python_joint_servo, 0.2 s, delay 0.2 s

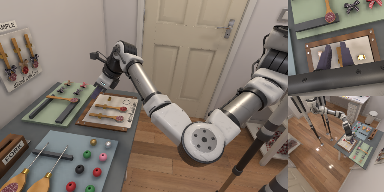R joints -72 68 75 107 133 88 -48, 807 213 78, 51 20 -84, 37 -93 0, 22. Torso joints 598. Base. Camera 387 598 452, 38 -73 -57, -86 -50 7
arm.servo_j([-1.248, 1.189, 1.310, 1.872, 2.320, 1.534, -0.832])
arm.gripper.move(0.022)
torso.move(0.598)
base.move(0.000, 0.000, 0.000)

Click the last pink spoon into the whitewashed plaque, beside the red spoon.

arm.servo_j([-1.076, 1.274, 1.247, 1.514, 2.274, 1.415, -0.698])
arm.gripper.move(0.034)
